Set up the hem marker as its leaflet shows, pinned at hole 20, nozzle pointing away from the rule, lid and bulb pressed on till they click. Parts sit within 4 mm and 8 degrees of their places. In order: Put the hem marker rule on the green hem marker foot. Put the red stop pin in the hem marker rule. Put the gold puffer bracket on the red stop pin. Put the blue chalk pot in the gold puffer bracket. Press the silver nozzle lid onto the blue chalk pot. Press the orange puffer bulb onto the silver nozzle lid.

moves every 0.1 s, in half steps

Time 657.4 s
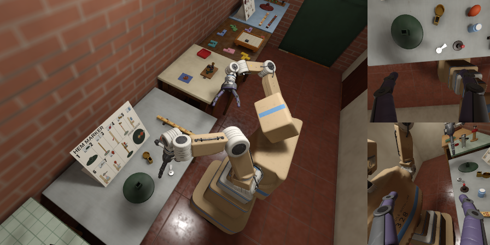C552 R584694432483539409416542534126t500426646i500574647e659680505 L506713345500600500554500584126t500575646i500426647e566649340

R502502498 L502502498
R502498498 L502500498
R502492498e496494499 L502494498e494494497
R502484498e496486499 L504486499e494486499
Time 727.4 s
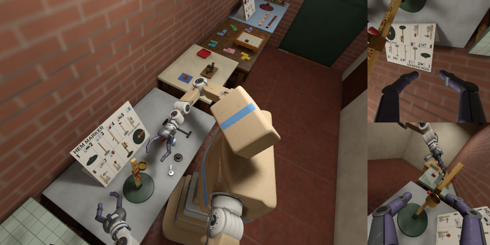C552 R489717360456521412417454531071t500456647i500543647e552695467 L443712300446545572433528432042t500529646i500471646e519685210

R513568602488538468500
R522568600494536471500
R532570599496534471500
R538566596497532473500
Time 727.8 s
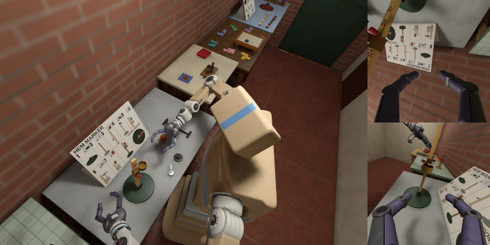C552 R492731382440527425420476555071t500456647i500543647e570695474 L443712300446545572433528432042t500529646i500471646e519685210

R549562593501530474500
R555560592506528472500
R563556591506526472500
R568552585507524473500
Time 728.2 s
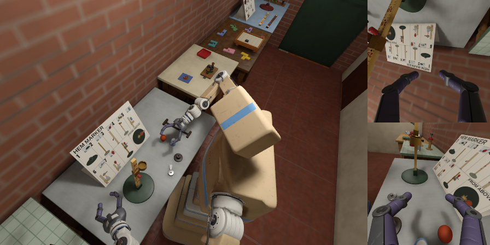C552 R503744402432542440430489571071t500456647i500543647e586687479 L443712300446544572433528432042t500529646i500471646e519685210

R577546578512520471500
R583544573514518470500
R570546551512512471500
R549548526509508475500
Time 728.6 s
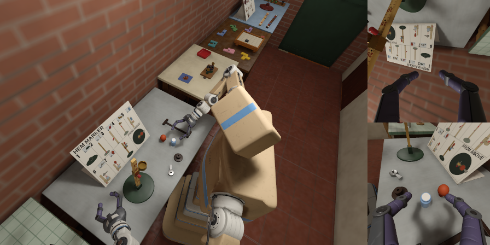C552 R519754417436561453439497579071t500456647i500543647e597677480 L443712300446544572433528432042t500529646i500471646e519685210

R521546507508504481500
R499536492
R493522491502500496500
hold
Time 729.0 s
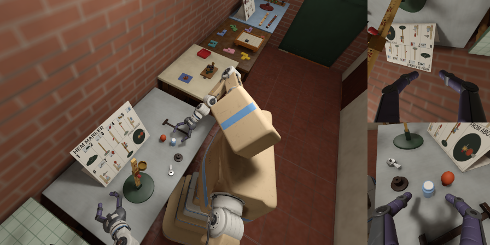C552 R521762418441568456440499580071t500456647i500543647e595681480 L443712300446545572433528432042t500529646i500471646e519685210

hold
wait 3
R502502498
R501502496
hold
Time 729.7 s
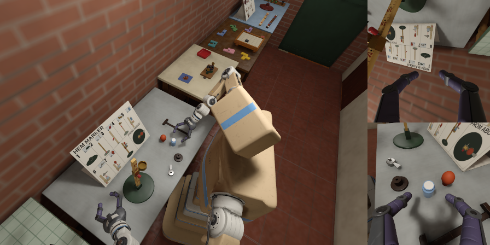C552 R521762417441568456440499580071t500456647i500543647e594681480 L443712300446545571433528432042t500529646i500471646e519685210

hold
hold
R497508496t500504500i500495500
R489518491
R481524488t500504500i500495500
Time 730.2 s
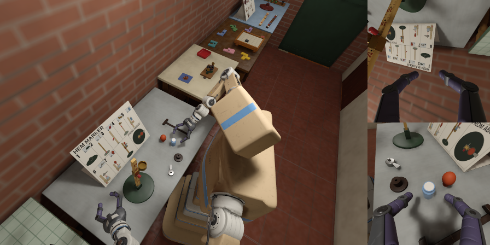C552 R520763416441568456440499580065t500458647i500540647e593683480 L443712300446545571433528432042t500529646i500471646e519685210

R478528483498500500500t500505500i500495500
R480528483i500495500e470524496
R484524486t500505500i500495500
R487518490t500505500i500495500
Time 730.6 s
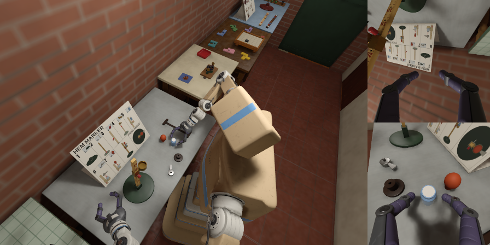C552 R515769413441568456440500580055t500464647i500535647e587689478 L443712300446545571433528432042t500529646i500471646e519685210

R493512491t500506500i500495500
R497508496t500506500i500495500
Rt500506500i500495500
Rt500506500i500495500
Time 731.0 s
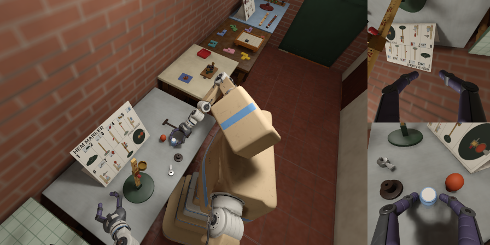C552 R514770412441568456440500580042t500471647i500529647e585691478 L443712300446545572433528432042t500529646i500471646e519685210

Rt500506500i500494500
Rt500506500i500494500
Rt500507500i500494500
Rt500506498i500493498
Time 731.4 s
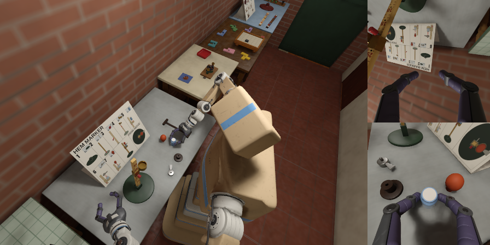C552 R514770412441568456440500580032t500477647i500525647e585691478 L443712300446545571433528432042t500529646i500471646e519685210

Rt500512495i500481493
Rt500519492i500471488
Rt500520491i500470487
R502498500t500520492
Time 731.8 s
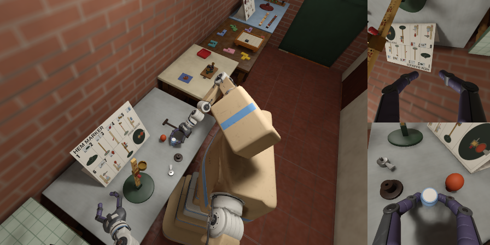C552 R514770412441568456440500580029t500478646i500524646e585691478 L443712300446545572433528432042t500529646i500471646e519685210

R502482500
R500464498500498500500i500470487
R497446494502488500500
R490432485502476500500
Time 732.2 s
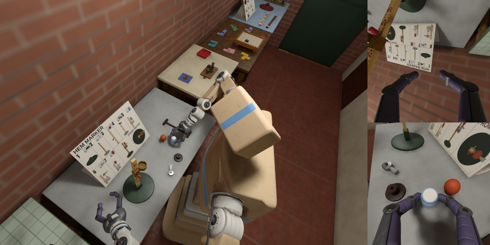C552 R513763411443568454437500578029t500478646i500524646e586687479 L443712300446545572433528432042t500529646i500471646e519685210

R479430471502462500500
R471436458502452500500
R468440452504446501500
R466444451504444502500
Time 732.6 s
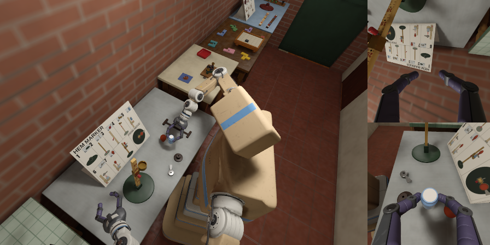C552 R508749403460569440416498554029t500478646i500524646e577683479 L443712300446545571433528432042t500529646i500471646e519685210

R466448449502444502500
R464450447502446502500e395480473
R463446443502446502500
R461446441504448502500
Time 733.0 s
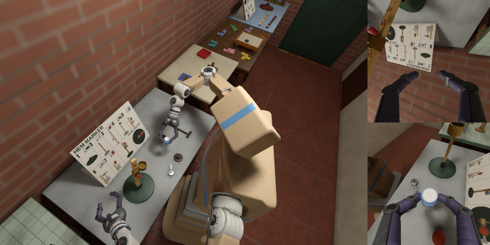C552 R501737392486569429401496516029t500478646i500524646e555680474 L443712300446545571433528432042t500529646i500471646e519685210

R458442434502454502500
R455438426502466502500
R455436424502482500500
R454432420
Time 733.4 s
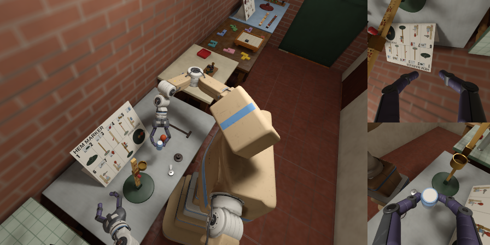C552 R492724377504570429401495490029t500478646i500524646e534672459 L443712300446545571433528432042t500529646i500471646e519685210

R452432419500500502500
R452432419
R452436419
R452444419
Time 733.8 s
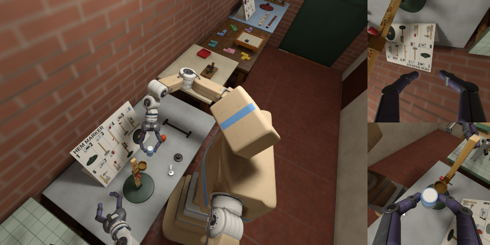C552 R481710359504570429401494489029t500478646i500524646e522663443 L443712300446545571433528432042t500529646i500471646e519685210

R462472433
R474502452e483482445
R485522474e490498470
R495530493
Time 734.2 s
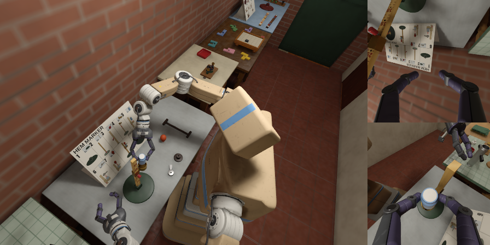C552 R474708348504571429401494489029t500478646i500524646e517659431 L443712300446545572433528432042t500529646i500471646e519685210

R502524502
hold
hold
hold
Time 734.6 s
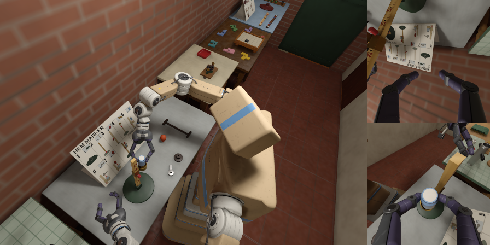C552 R474710347503570429401494490029t500478646i500524646e517661431 L443712300446544572433528432042t500529646i500471646e519685210

hold
hold
R505500505
hold
hold
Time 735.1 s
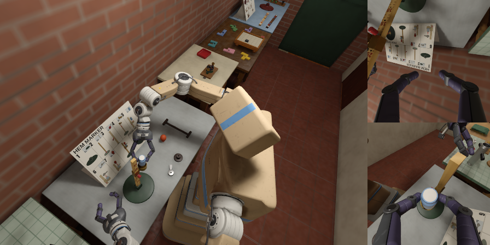C552 R474710348503570429401494490029t500478646i500524646e517661431 L443712300446544572433528432042t500529646i500471646e519685210

hold
R504502501498500500500
R502506500496500498500
R502510502494500497500
R502512502494500497500
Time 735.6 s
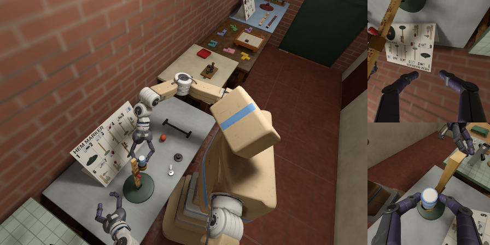C552 R474711348504569427401495490029t500478646i500524646e517663432 L443712300446545572433528432042t500529646i500471646e519685210

R502512502492500497500
R502510502492500497500
R502510502492500497500
R504512501
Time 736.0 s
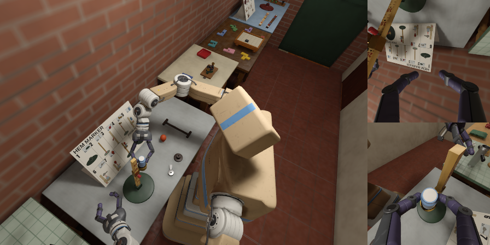C552 R474713348506565424401497490029t500478646i500524646e517666432 L443712300446544572433528432042t500529646i500471646e519685210

R504512501
R502510500
R502512500
R504512501
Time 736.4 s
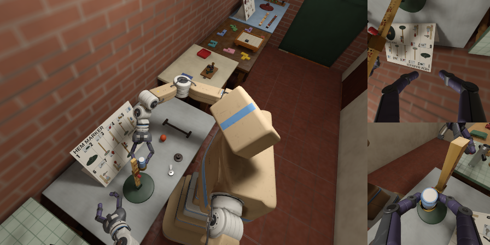C552 R473716348506564424401497490029t500478646i500524646e517668432 L443712300446544572433528432042t500529646i500471646e519685210

R504512502
R504510502
R504510501
R504512501
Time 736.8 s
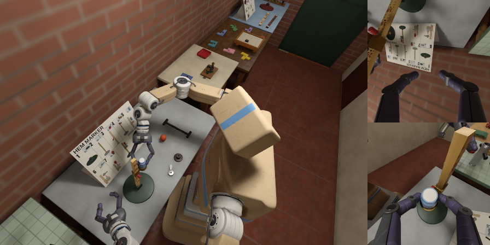C552 R474718348506564424401497490029t500478646i500524646e517669432 L443712300446545572433528432042t500529646i500471646e519685210

R502512500
R502512500
R504510501
R504500502
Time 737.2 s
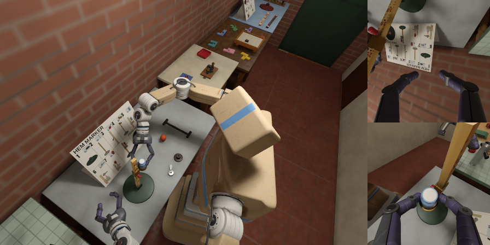C552 R474720347506564423401497490029t500478646i500524646e517670432 L443712300446544572433528432042t500529646i500471646e519685210

hold
hold
hold
hold
hold
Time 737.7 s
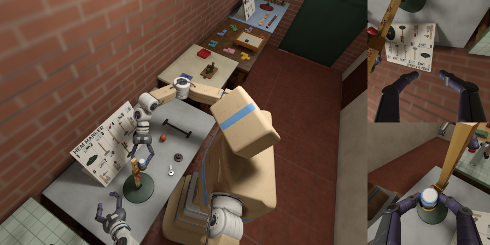C552 R474719347506564424401497490029t500478646i500524646e517670432 L443712300446544572433528432042t500529646i500471646e519685210

Rt500518493i500471488
Rt500509498i500486496
Rt500499500i500500501
Rt500498500i500502500
Rt500496500i500504500
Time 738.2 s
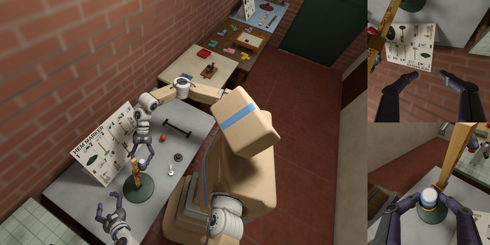C552 R474719347506564424401497490033t500476646i500526647e517670432 L443712300446545572433528432042t500529646i500471646e519685210

Rt500488499i500511499
Rt500480499i500519499
Rt500485500i500514500
hold
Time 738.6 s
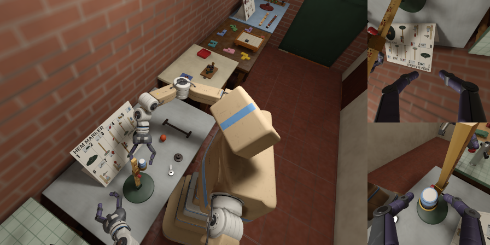C552 R474719347506564424401497490066t500458646i500541646e517670432 L443712300446545572433528432042t500529646i500471646e519685210

hold
hold
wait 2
R503494510
R501482524
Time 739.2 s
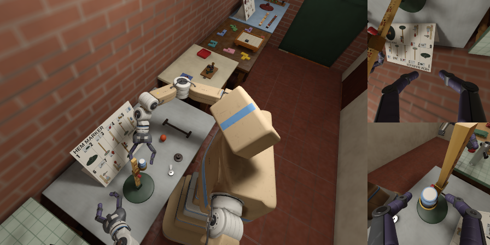C552 R473718349506564424401497490070t500456646i500543647e517670432 L443712300446544572433528432042t500529646i500471646e519685210

R501468538499496506500
R502458551500490512500
R507446553501482522500
R516436546502472534500
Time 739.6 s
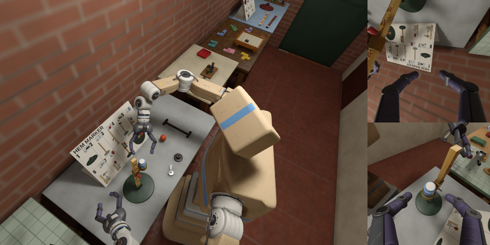C552 R474708359505565424403485481070t500456646i500543647e520663439 L443712300446544572433528432042t500529646i500471646e519685210

R530434534503466543500
R545440524505464543500
R558456519503466541500
R566474518503466541500
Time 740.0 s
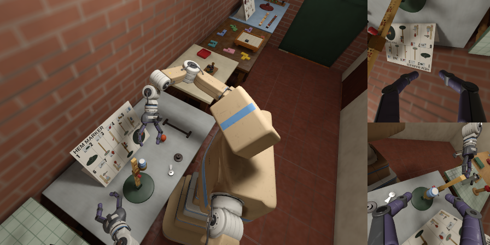C552 R483696364502568427421457457070t500456646i500543647e526655448 L443712300446544572433528432042t500529646i500471646e520685210

R570486519503464543500e539484545
R570496519505462541500e539484545
R568508519505462539500
R564522518505462539500
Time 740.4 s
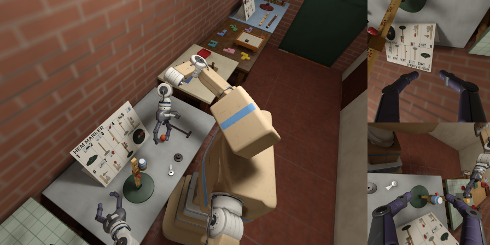C552 R498696368500571430452438438070t500456646i500543647e535653458 L443712300446544572433528432042t500529646i500471646e519685210

R556536517505462539500
R549548514505462541500
R537556511505462539500
R529560508507462539500
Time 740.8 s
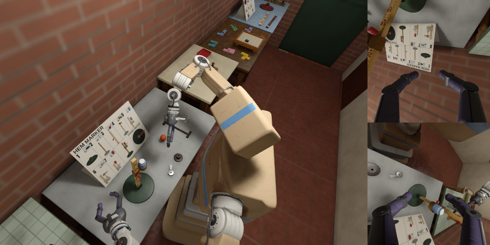C552 R506707371498573432490432427070t500456646i500543647e540657464 L443712300446545572433528432042t500529646i500471646e519685210

R524564505507462539500
R522566505507460539500
R518568504509460539500
R514566504509462537500e494520501
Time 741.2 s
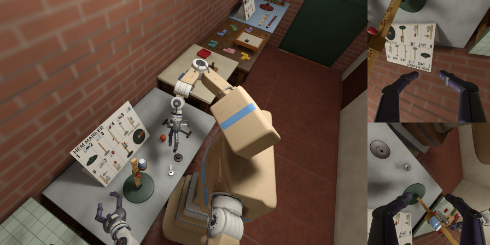C552 R510721372495576435531439427070t500456646i500543647e540663465 L443712300446545572433528432042t500529646i500471646e519685210

R512568503507460537500e494522499
R512570503509460537500
R510572501509460537500
R510572501509460537500
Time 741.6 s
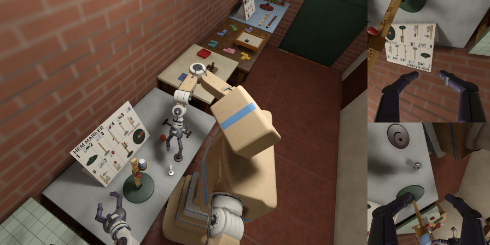C552 R512735372493578438565457438070t500456646i500543647e539669465 L443712300446545572433528432042t500529646i500471646e519684210

R508572501510460535500
R508576499510458535500
R508580497509458537500
R508582497511458538500
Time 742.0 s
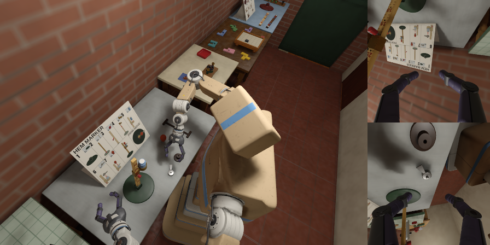C552 R513752372491580441590481460070t500456646i500543647e539679463 L443712300446545572433528432042t500529646i500471646e519685210

R507574493510464532500e490534483
R504568486509468527500
R500552482506478519500
R500538482503488510500
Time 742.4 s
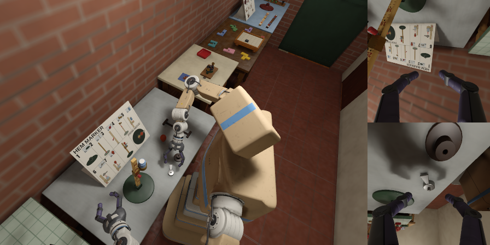C552 R513765369489582443598499479070t500456646i500543647e537687458 L443712300446545571433528432042t500529646i500471646e519685210

R500526486
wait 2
R502502500
R502502500
hold
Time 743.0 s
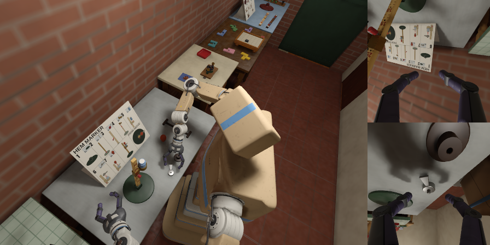C552 R513767367489582443598500480070t500456646i500543647e536690456 L443712300446545572433528432042t500529646i500471646e519685210

R500502500
hold
hold
R502502498t500501500i500499500
R501510494t500505500i500495500
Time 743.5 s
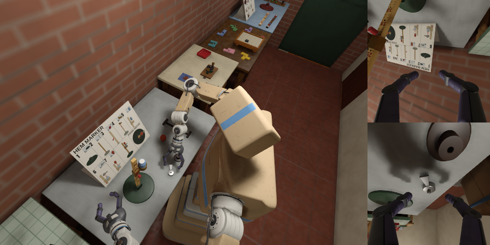C552 R513767367489582443598500480069t500457646i500543647e535690456 L443712300446545572433528432042t500529646i500471646e519685210

R500520488502500500500
R498528482t500505500i500495500
R499534478t500505500i500495500
R499532478t500505500i500495500
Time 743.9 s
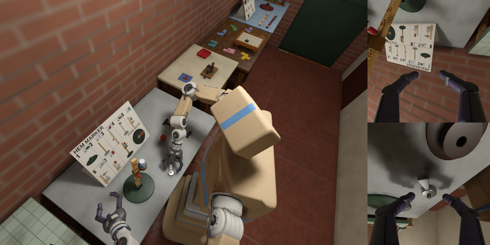C552 R512773363489582444598500480056t500464646i500536647e534693452 L443712300446545572433528432042t500529646i500471646e519685210

R498528482t500505500i500495500
R500522488t500505500i500495500
R501516492t500505500i500495500
Rt500505500i500495500
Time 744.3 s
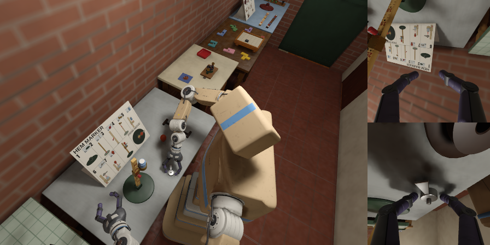C552 R511777360489582444598500480045t500470646i500531647e533697448 L443712300446545572433528432042t500529646i500471646e519685210

Rt500506500i500495500
Rt500506500i500495500
Rt500506500i500495500
Rt500506500i500495500
Rt500503500i500498500
